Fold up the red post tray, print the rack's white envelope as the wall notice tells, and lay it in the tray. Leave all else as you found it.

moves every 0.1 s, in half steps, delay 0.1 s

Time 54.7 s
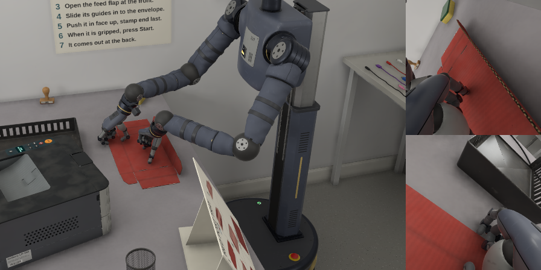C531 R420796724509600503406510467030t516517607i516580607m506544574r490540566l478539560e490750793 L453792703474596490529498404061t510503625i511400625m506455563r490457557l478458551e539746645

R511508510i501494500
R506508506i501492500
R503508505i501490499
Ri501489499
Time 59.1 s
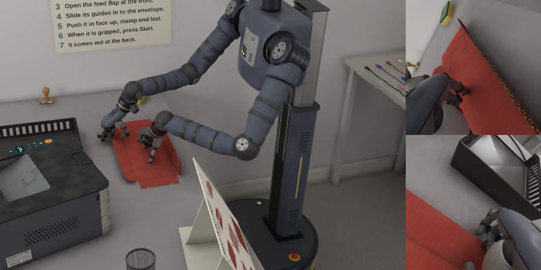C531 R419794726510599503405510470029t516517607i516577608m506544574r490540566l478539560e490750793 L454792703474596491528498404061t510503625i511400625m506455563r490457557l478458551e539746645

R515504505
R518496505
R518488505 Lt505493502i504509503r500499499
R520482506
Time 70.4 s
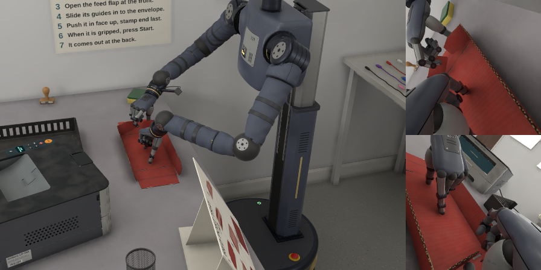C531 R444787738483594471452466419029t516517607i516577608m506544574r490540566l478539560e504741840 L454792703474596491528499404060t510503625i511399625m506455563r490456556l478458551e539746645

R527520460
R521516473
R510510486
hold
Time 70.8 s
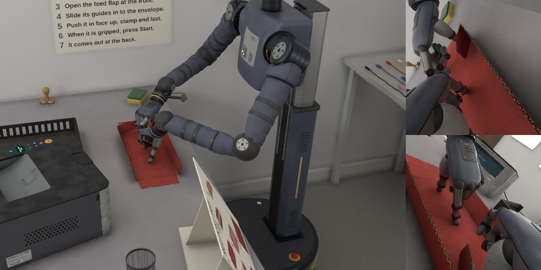C531 R449790732483594471452466419029t516517607i516577608m506544574r490540566l478539560e507746835 L454792703474596491528498404060t510503625i511399625m506455563r490456556l478458551e539746645

R493502504
R472492527
R454480550
R461472562
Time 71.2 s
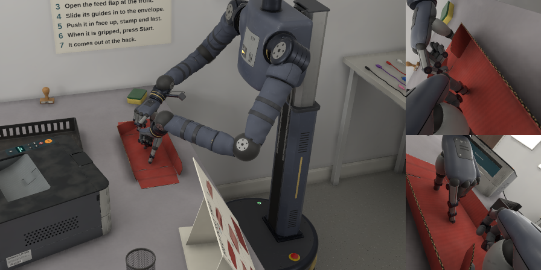C531 R444787738482594471451466419029t516517607i516577608m506544574r490540566l478539560e504742839 L454792703474596491528498404060t510503625i511399625m506455563r490456556l478458551e539746645

R480468562
R492456547
R500446526
R513460501502512496500
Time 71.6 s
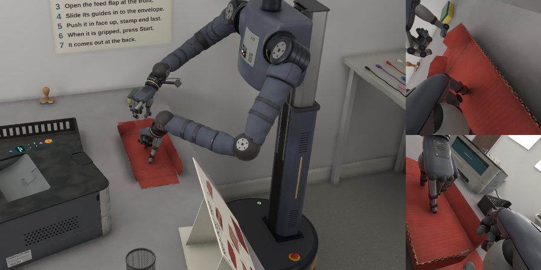C531 R443777748482594471451466420029t516517607i516577608m506544574r490540566l478539560e503731850 L454792703474596491528499404060t510503625i511399625m506455563r490456556l478458551e539746645

R524482485506524491500
R528490480506530491500
R526490481506532491500
R528496480508534490500
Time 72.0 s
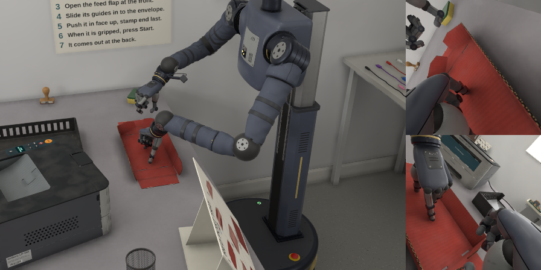C531 R448773746482596477436471428029t516517607i516577608m506544574r490540566l478539560e508738846 L454792703474596491528498404060t510503625i511399625m506455563r490456556l478458551e539746645

R527502479508534490500
R527510479508532490500e524548445
R528516480508530490500e523544443
R529520479508532490500e529544437
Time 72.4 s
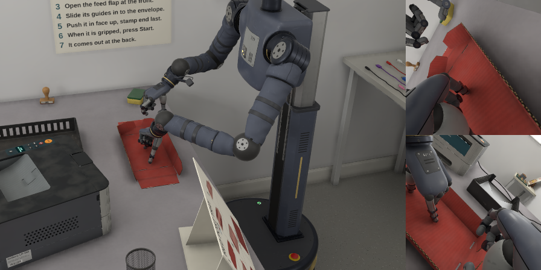C531 R456774742485598488417481448029t516517607i516577608m506544574r490540566l478539560e516752831 L454792703474596491528498404060t510503625i511399625m506455563r490456556l478458551e539746645

R529522479506532491500e530542434
R528522478507530493500e530536434
R525522480509528492500
R513514487506518494500
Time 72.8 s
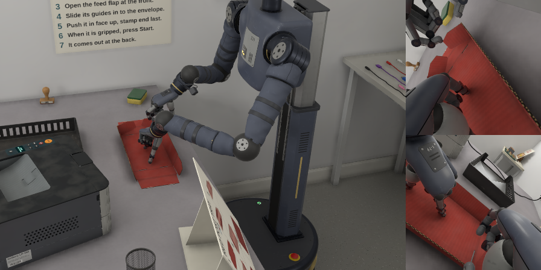C531 R464779738489599496406488468029t516517607i516577608m506544574r490540566l478539560e523760817 L454792703474596491528498404060t510503625i511399625m506455563r490456556l478458551e539746645

hold
R497504499
hold
R496508500
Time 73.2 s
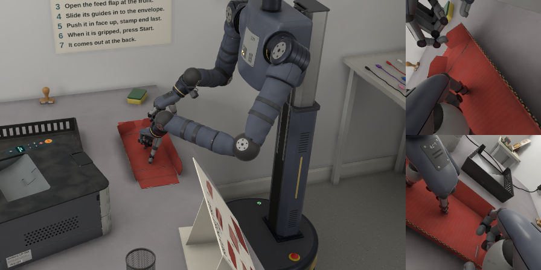C531 R465779738490599497405489471029t516517607i516577608m506544574r490540566l478539560e524761816 L454792703474596491528498404060t510503625i511399625m506455563r490456556l478458551e539746645

R494536499
R492560498
R481548496
R470524490
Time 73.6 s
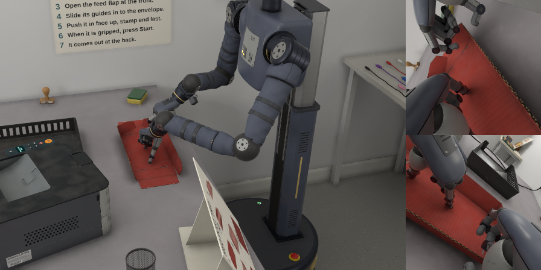C531 R463788737490599497405490470029t516517607i516577608m506544574r490540566l478539560e526761817 L454792703474596491528498404060t510503625i511399625m506455563r490456556l478458551e539746645

R464506487
R463498490
R475498494
R489500497
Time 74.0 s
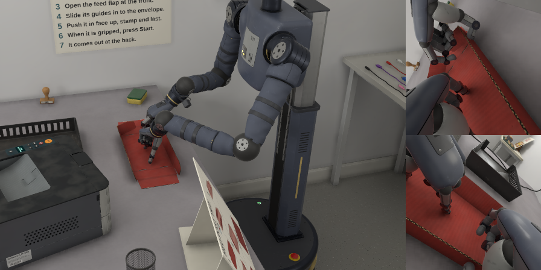C531 R457788735490599497405490470029t516516607i516577608m506544574r490540566l478539560e522761814 L454792703474596491528498404060t510503625i511399625m506455563r490456556l478458551e539746645

R509498504
R521488508
R518460505
R505436504499498498500e478496499
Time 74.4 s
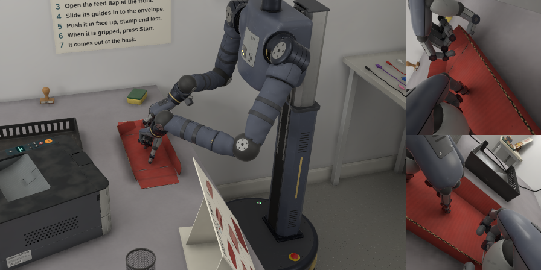C531 R460785736490599497405489470029t516516607i516577608m506544574r490540566l478539560e523761815 L454792703474596491528498404060t510503625i511399625m506455563r490456556l478458551e539746645

R490454511499484498500
R477484519502470499500
R473498524502464499500
R473500524500464500500
